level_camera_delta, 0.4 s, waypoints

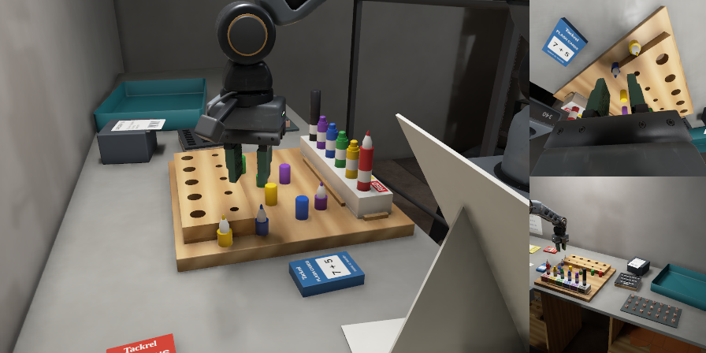R -26 247 557, 0 100 0, -98 0 22, 30. Base. Camera 386, -1 42 91, 100 2 0

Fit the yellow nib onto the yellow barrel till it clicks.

R465526483500466501500 B500500500
